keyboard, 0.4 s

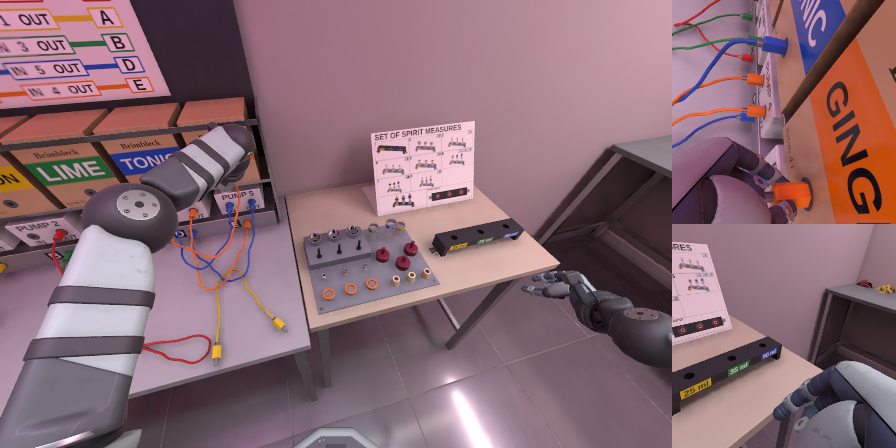R 415 456 278, -37 77 53, 82 0 57, 16, tips 13 19 105, 13 60 105, 6 36 62, -9 34 56. L -301 396 607, 0 43 90, 74 -61 29, 0, tips 8 -42 99, 11 -65 105, 6 -37 53, -8 -36 48. Base. Head 0 45. Camera 648, 0 71 71, 100 0 0

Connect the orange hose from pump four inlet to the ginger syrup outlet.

L> a1 f1 s1 thumb 0 1 2 index 0 -1 1
